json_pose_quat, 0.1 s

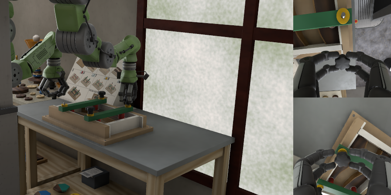R 549 13 890, 0 0 -100, -85 -53 0, 32, tips 18 -24 130, 18 24 130, -18 24 130, -18 -24 130. L 346 289 888, 0 1 -100, -99 13 0, 13, tips 19 15 128, 18 -14 129, -18 -14 129, -18 16 129. Base. Camera -623 -1185 1333, 71 66 -24, 69 -73 4
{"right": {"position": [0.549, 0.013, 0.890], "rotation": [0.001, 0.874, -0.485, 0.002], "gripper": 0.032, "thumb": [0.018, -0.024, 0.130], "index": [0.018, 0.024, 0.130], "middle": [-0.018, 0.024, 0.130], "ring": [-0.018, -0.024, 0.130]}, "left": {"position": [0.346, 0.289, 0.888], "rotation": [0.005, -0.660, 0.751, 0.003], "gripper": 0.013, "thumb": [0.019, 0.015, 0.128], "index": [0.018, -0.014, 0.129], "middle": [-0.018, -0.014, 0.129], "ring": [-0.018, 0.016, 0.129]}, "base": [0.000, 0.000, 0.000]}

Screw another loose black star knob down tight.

{"right": {"index": [0.018, 0.025, 0.130]}, "left": {"position": [0.340, 0.242, 0.901], "rotation": [0.002, -0.809, 0.587, 0.001], "gripper": 0.000, "thumb": [0.019, 0.011, 0.126], "index": [0.018, -0.004, 0.124], "middle": [-0.018, -0.005, 0.124], "ring": [-0.018, 0.004, 0.122]}}
